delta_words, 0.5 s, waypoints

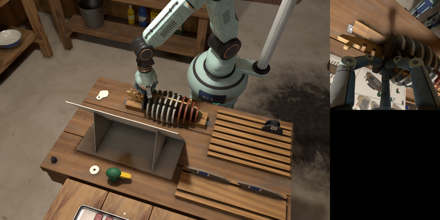R -60 922 849, 4 100 0, 96 -4 -29, 5, tips 0 -14 132, 5 6 132, -8 6 131. Base. Camera 1882, 1 77 63, 100 -2 0

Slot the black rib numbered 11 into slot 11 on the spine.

R up 1 open 10t500494500i505502500m495503500 B500500500
